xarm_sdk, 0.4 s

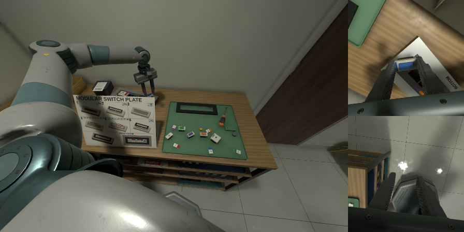R 405 -497 241, 0 1 -100, -94 -35 -1, 44. L 614 472 132, 0 -1 -100, -90 44 0, 45. Base. Head 27 50. Camera 123 35 664, 57 29 -77, 45 -89 0
right.set_servo_cartesian([404.7, -497.0, 240.8, -179.7, 0.2, -69.6])
right.set_gripper_position(295)
left.set_servo_cartesian([613.7, 472.0, 132.2, 180.0, -0.5, -116.0])
left.set_gripper_position(296)
base.move(0.0, 0.0, 0.0)
head.move(27.0, 49.9)

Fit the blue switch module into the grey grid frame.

right.set_servo_cartesian([404.8, -497.0, 240.8, -179.7, 0.2, -69.6])
left.set_servo_cartesian([608.6, 615.8, 131.1, 179.5, 0.0, -92.9])
left.set_gripper_position(230)
base.move(0.0, -0.1, 0.0)
